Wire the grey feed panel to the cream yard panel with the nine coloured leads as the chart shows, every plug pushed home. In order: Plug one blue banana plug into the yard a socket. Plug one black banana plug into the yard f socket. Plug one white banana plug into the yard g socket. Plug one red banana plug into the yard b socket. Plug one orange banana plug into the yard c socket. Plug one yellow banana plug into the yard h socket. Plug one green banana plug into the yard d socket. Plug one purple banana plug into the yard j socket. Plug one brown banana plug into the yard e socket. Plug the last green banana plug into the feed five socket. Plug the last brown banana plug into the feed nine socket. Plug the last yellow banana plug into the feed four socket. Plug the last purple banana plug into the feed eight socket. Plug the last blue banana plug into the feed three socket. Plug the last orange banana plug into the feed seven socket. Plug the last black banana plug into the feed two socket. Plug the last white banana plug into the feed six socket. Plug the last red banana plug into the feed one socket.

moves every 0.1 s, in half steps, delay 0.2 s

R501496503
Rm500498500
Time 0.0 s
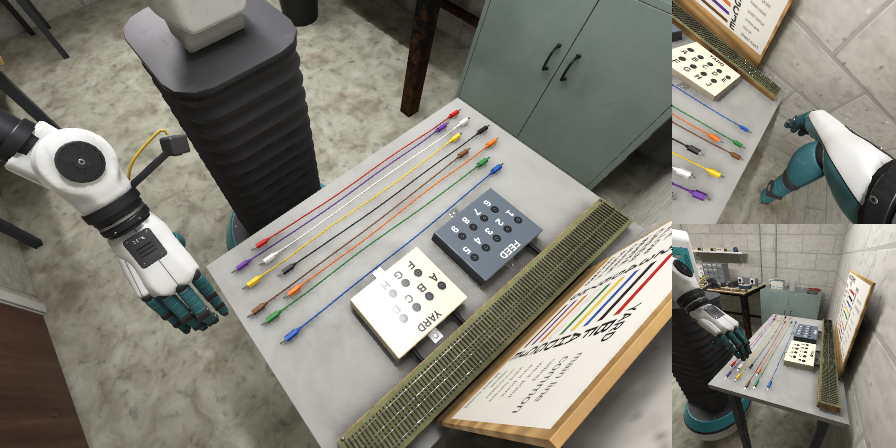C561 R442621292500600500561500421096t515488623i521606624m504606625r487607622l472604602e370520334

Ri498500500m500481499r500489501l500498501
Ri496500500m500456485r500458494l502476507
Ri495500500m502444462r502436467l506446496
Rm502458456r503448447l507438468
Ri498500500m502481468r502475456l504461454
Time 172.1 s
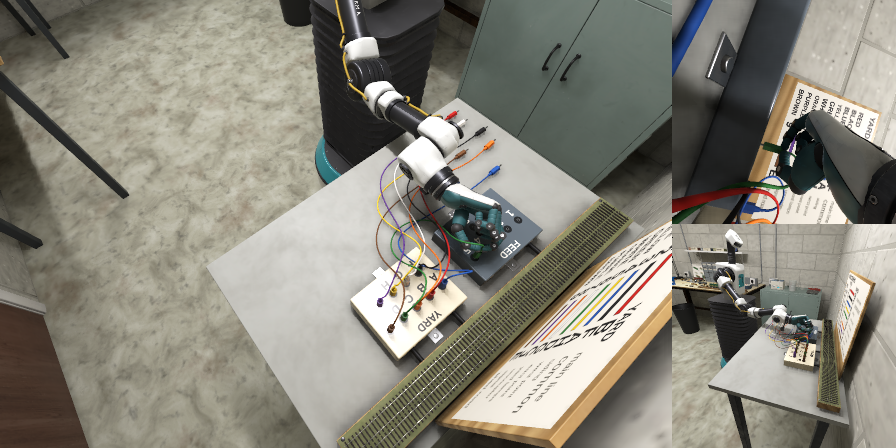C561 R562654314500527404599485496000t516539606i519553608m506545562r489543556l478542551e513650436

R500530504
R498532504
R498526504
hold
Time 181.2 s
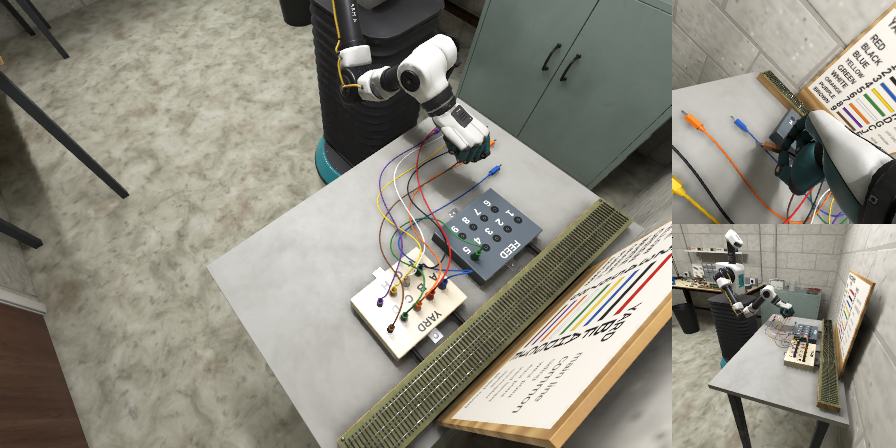C561 R564653367510596476578477442000t517538606i519553607m507545563r490543556l478542551e510661446

R491482433443482526500t502512493i503489493
R489484433443480526500i502489493
R490486431443480526500
R490488431443480526500
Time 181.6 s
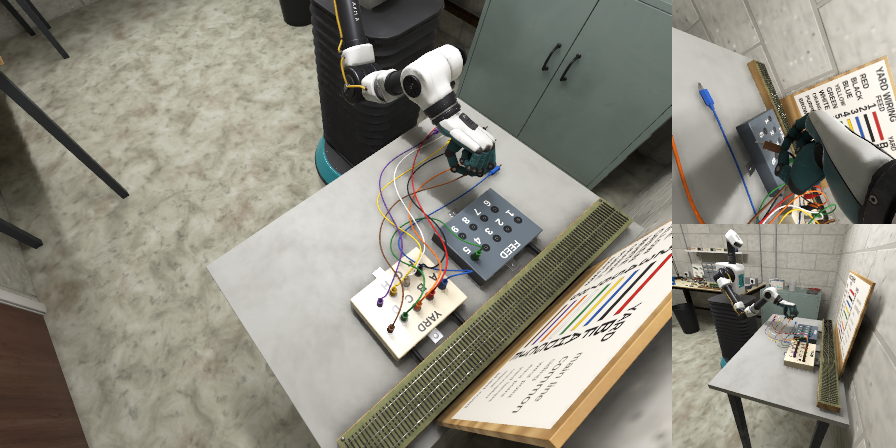C561 R561649352500582442589473462000t518538606i519553607m507545563r490543556l478542551e511660445

R490492431443482526500
R489494433444482524500
R491500440449484522500
R493504449457486519500
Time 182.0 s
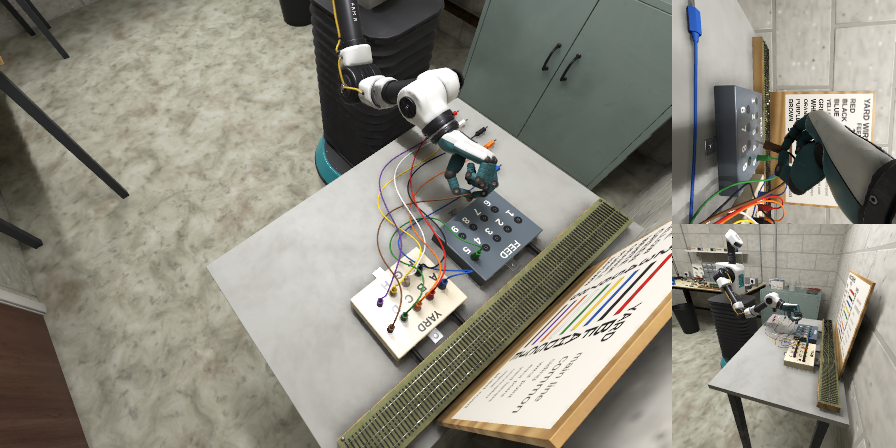C561 R559647336497554416596480483000t518538606i519553607m507545563r490543556l478542551e508659444

R495508461468490515500
R496510472476492510500t501510495i502491495
R499512487t501507497i501494497
R501512498t501505498i501495498
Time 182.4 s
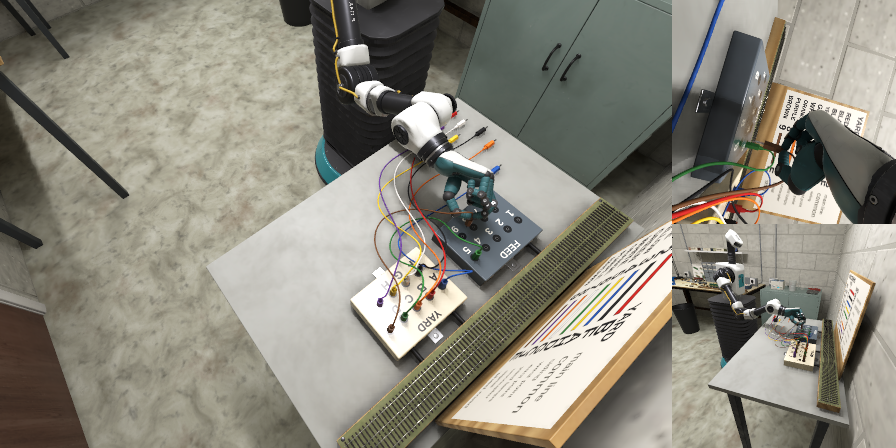C561 R558648327499533406599487495000t517538606i519553607m507545563r490543556l478542551e507658442

R501508503t501506497
R501506503
R501502503
hold
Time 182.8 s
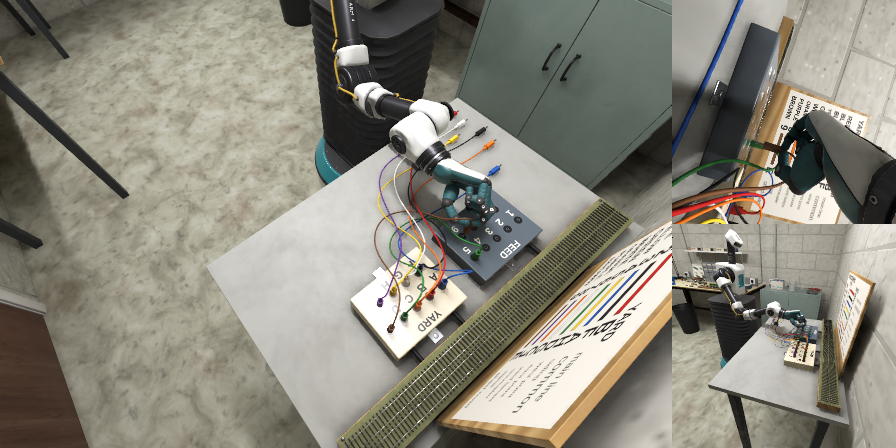C561 R558650326500531405599488496000t517538606i519553608m507545563r490543556l478542551e506659443

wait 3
R500498504
R498500506
R498500506
R498500504
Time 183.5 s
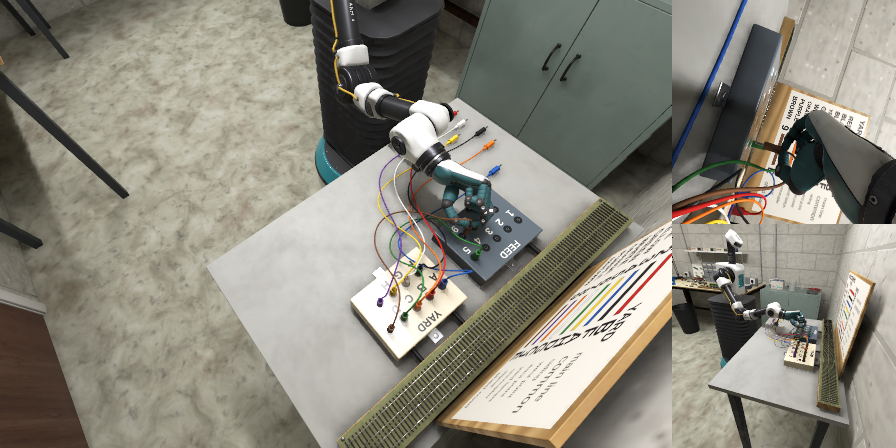C561 R558651326500532405599488496000t517538606i519553608m507545563r490543556l478542551e506659443

R500502504
R500506504
R501506503501498503500
R502506501
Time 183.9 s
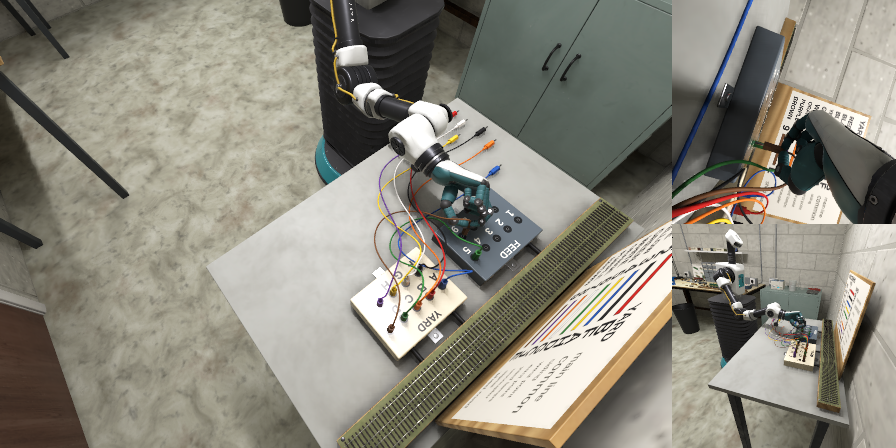C561 R558652327500532405599488496000t517538606i519553608m507545563r490543556l478542551e506659444

hold
R501502503502500501500
Rt501508496i501493496
Rt502509495i502492495
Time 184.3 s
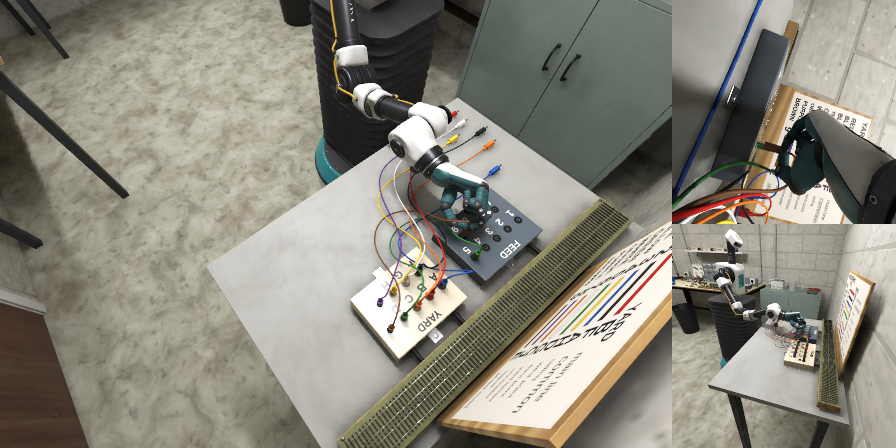C561 R558653326500532405599489496000t517538606i519553608m507545563r490543556l478542551e506659443

Rt502510495i502491495
R499502502t502512494i502489493
R498512504t502513493i500488492
R498518504
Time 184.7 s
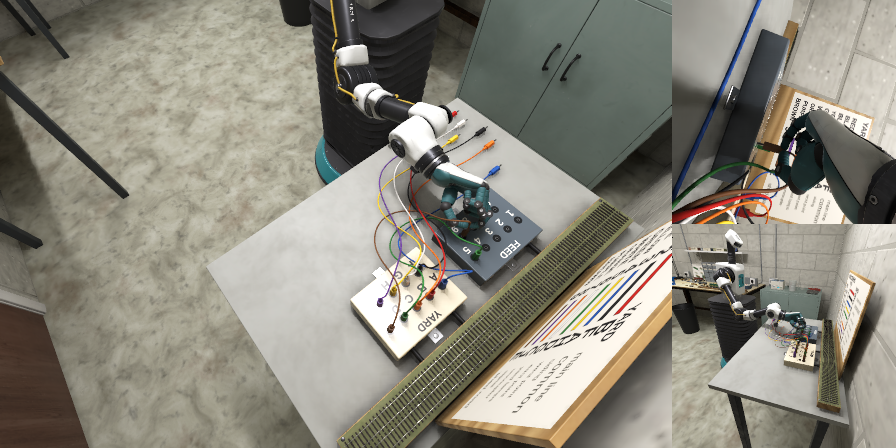C561 R558653326500532405599489496000t518538606i522553608m507545563r490543556l478542551e506659443

R498524504
R498522504t503512493
R498526504
R498530504
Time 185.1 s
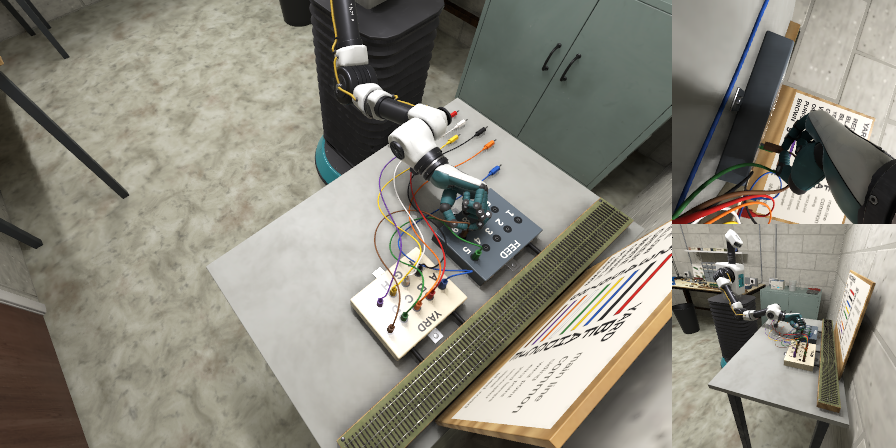C561 R558655326500532405599488496000t516539606i519553608m507545563r490543556l478542551e506659444

R498532504
hold
hold
R500514504
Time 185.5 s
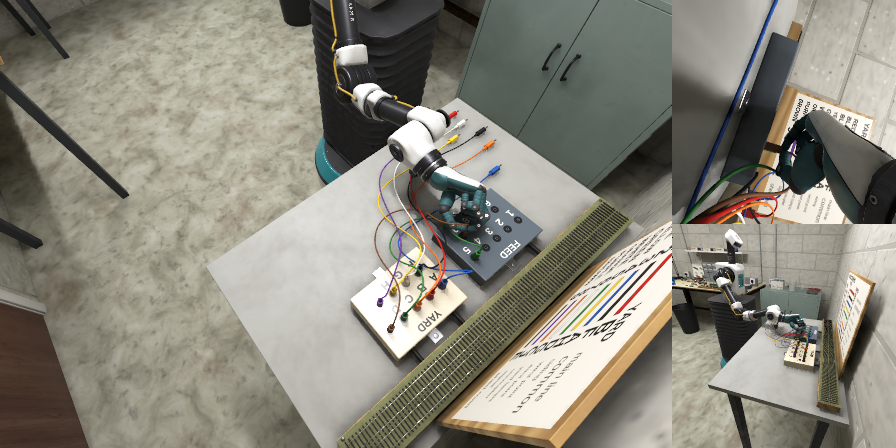C561 R558656326500531405599488496000t516539606i519554608m507545563r490543556l478542551e506660444

R500504504
R500496504
R500490504
hold
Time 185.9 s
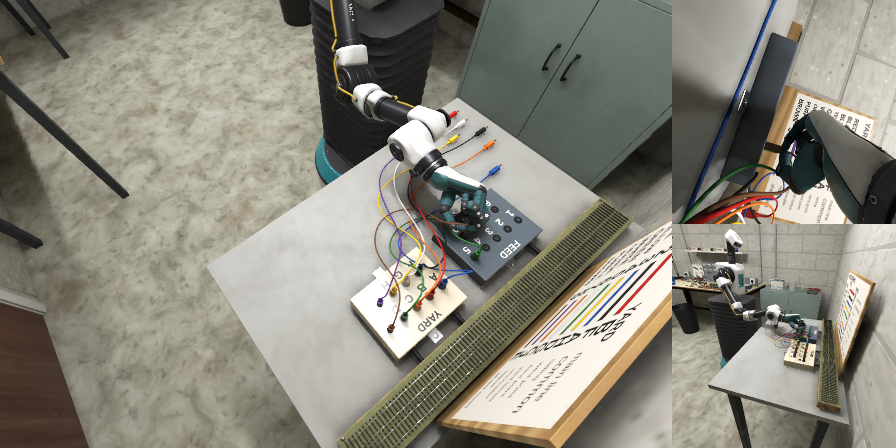C561 R558656326500533405599489496000t517539606i519553608m507545563r490543556l478542551e506660444

hold
Rt502509495i502491495
Rt502508496i502493496
Rt502509495i502491495
Rt501508496i501493496m500500501r500500501l500500501
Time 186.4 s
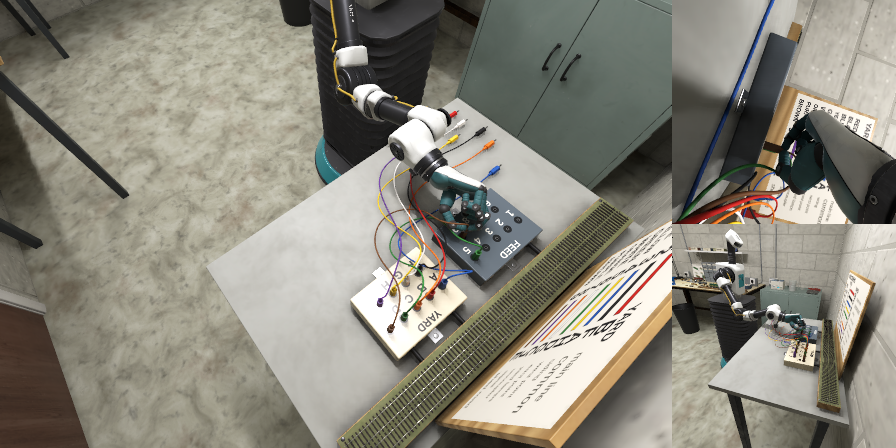C561 R558656326500533406599489496000t517539606i519553608m507545563r490543556l478542551e506660444

R500498504t500502497i499498497m500499505r500499502l501498504
Rt500496500i498505499m499501507r500498505l501498506
R500494504t500494501i499508500m499499509r500498508l501498507
R501486513503500499500t500494501i499508500m500499508r500498507l500499503
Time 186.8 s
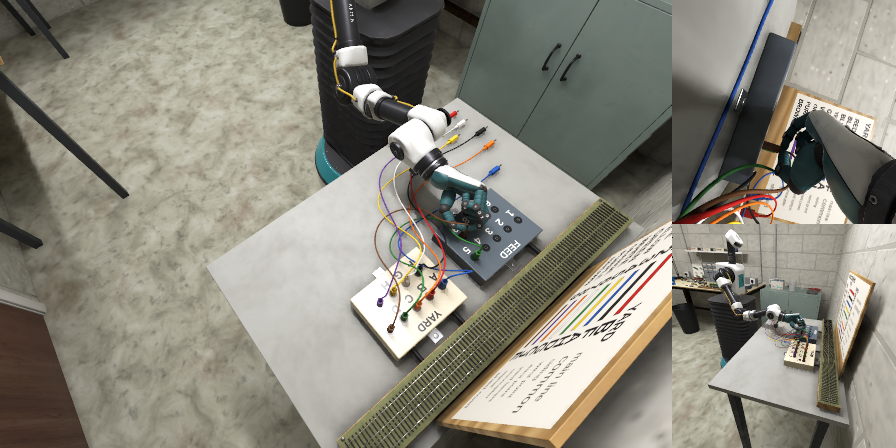C561 R558656327500533405599489496000t517538606i520554608m507544565r490542557l478541553e506660444

R501476524508502497500i498504500m500499504l500500502
R503470545519508491500t500499499i499501500m500500502r500500502l500500502
R505470565537514483500
R507476581551518476500r500500501
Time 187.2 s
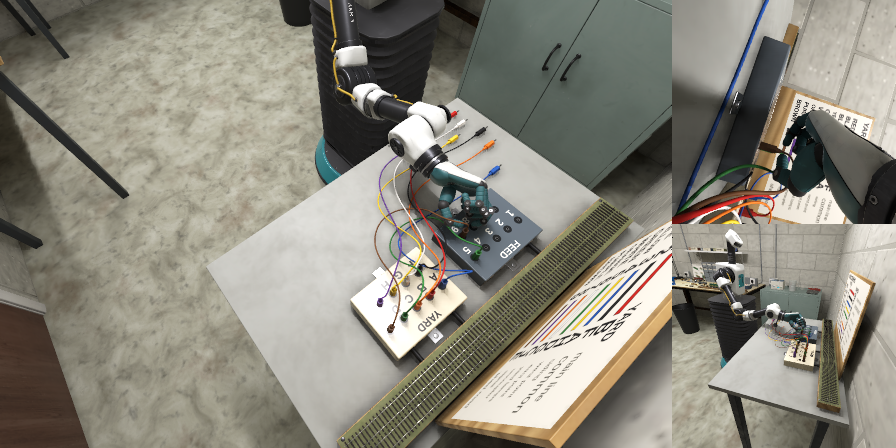C561 R558653329500536407599488495006t518532607i518562608m506544574r490540565l478540558e505661445

R505482587557520474500
R507492587559520473500
R507498587561520474500
R507502587559520473500
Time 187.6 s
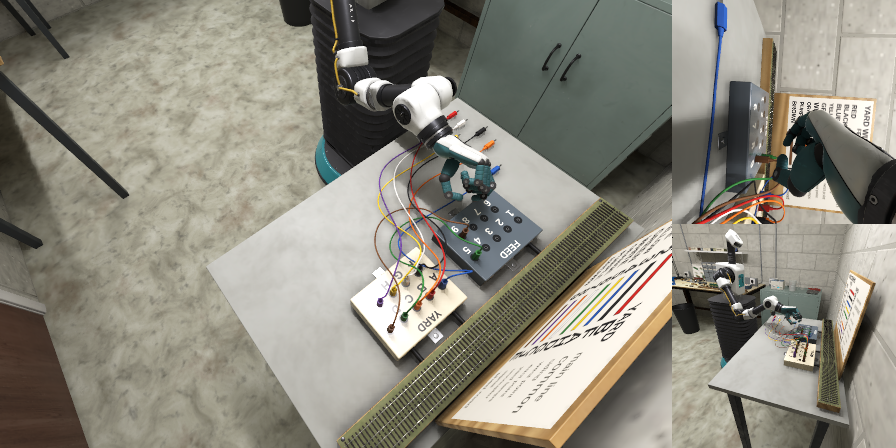C561 R559651345497564424595477477005t518532606i518562608m506544574r490540566l478539560e507663448

R507506587558520475500
R507512587559520473500
R508516588561520474500
R507518587561520474500
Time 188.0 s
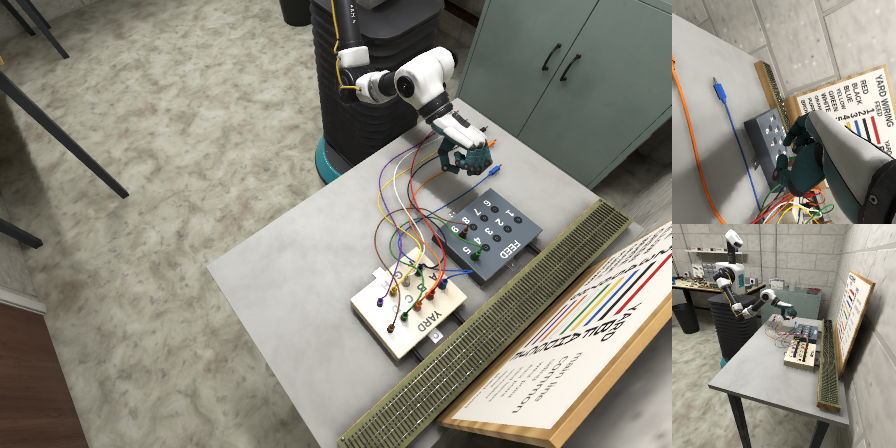C561 R560653363503589454585474455005t518532606i518562608m506544574r490540566l478539560e507664449

R507520586558518475500
R506524583559518473500
R506530583559520473500
R507532577556518476500
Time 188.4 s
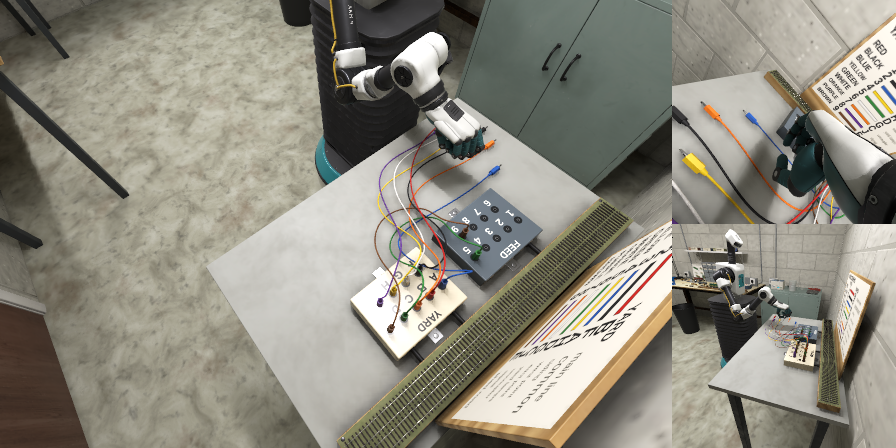C561 R562658381517598490574481435005t518532606i518562608m506544574r490540566l478539560e502666452

R506534568551516478500
R504532552537512483500
R503536538524508489500
R503528523511504494500
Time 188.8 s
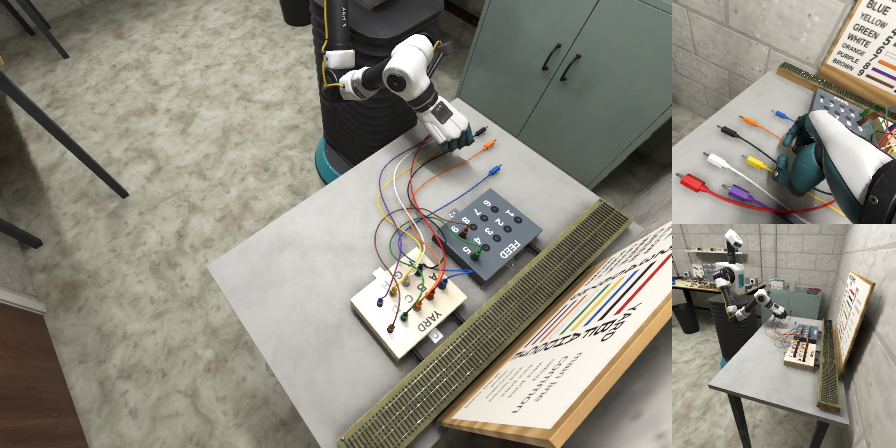C561 R564664396533592522563496423005t518532606i518562608m506544574r490540566l478539560e492669456

R502514512505502498500
hold
hold
R501508503
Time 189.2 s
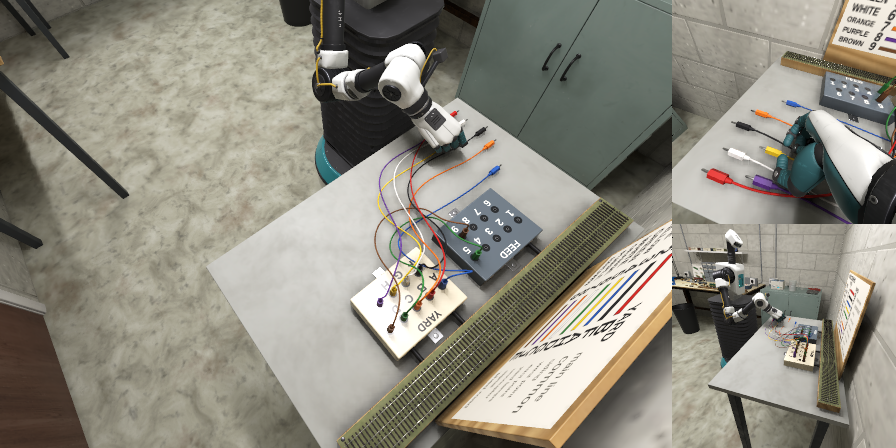C561 R564669400537588528561500420005t518532606i518562608m506544574r490540566l478539560e490671459

R501518503
R501524503
R499522502
R499518502
